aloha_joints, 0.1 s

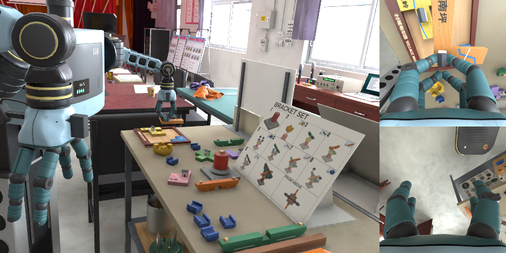R joints 45 128 -42 138 -66 77 109, 268 -390 257, 0 0 -100, 0 100 0, 112, tips 19 -66 131, 19 66 131, -19 66 131, -19 -66 131. L joints 88 130 -103 112 -95 75 5, 185 585 111, 1 1 -100, 92 40 1, 9, tips 19 11 131, 19 -14 131, -19 -6 128, -19 4 128. Torso joints 722. Base. Camera 535 -786 503, -16 94 -29, 98 19 6
[1.536, 2.275, -1.805, 1.949, -1.656, 1.311, 0.095, 0.08, 0.019, 0.011, 0.131, 0.019, -0.014, 0.131, -0.019, -0.006, 0.128, -0.019, 0.004, 0.128, 0.788, 2.227, -0.733, 2.416, -1.148, 1.351, 1.907, 1.00, 0.019, -0.066, 0.131, 0.019, 0.066, 0.131, -0.019, 0.066, 0.131, -0.019, -0.066, 0.131, 0.722, 0.000, 0.000, 0.000]

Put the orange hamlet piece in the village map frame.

[1.510, 2.463, -1.871, 2.070, -1.687, 1.251, 0.177, 0.00, 0.019, -0.006, 0.122, 0.019, 0.013, 0.117, -0.019, 0.011, 0.118, -0.019, -0.014, 0.117, 0.788, 2.226, -0.732, 2.416, -1.147, 1.351, 1.907, 1.00, 0.019, -0.066, 0.131, 0.019, 0.066, 0.131, -0.019, 0.066, 0.131, -0.019, -0.066, 0.131, 0.722, 0.000, 0.000, 0.000]
